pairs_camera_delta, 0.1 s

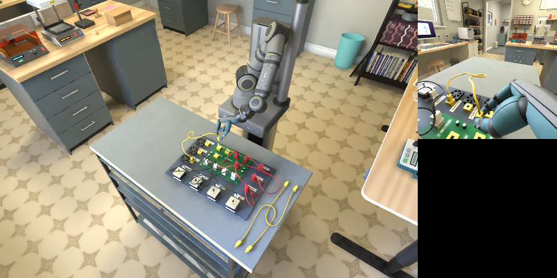R 46 -12 1111, -35 92 17, -82 -39 42, 2, tips 13 28 104, 13 48 106, 5 37 55. Base. Camera 1758, -5 -68 -73

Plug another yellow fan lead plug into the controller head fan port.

position x=+0 y=+1 z=+2 rotation rx=-0.1 ry=-0.1 rz=+0.1 grip=-2 thumb thumb_x=+0 thumb_y=+6 thumb_z=-2 index index_x=+1 index_y=-6 index_z=-2 middle middle_x=+0 middle_y=+0 middle_z=+1
